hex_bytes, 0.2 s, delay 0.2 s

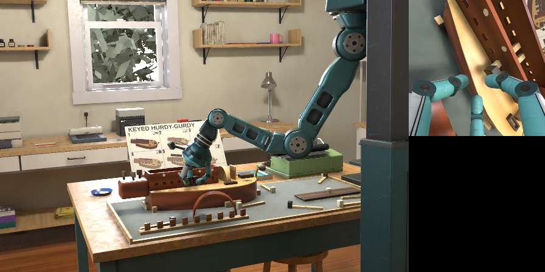R -54 378 1584, -20 84 50, 68 -25 69, 29, tips 0 -23 152, 19 11 153, -20 11 152. Base. Camera 503, 0 14 99, 100 3 0

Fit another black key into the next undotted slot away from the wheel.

75666E7FB97C5D896ECCA800800800800800800800800800800800800
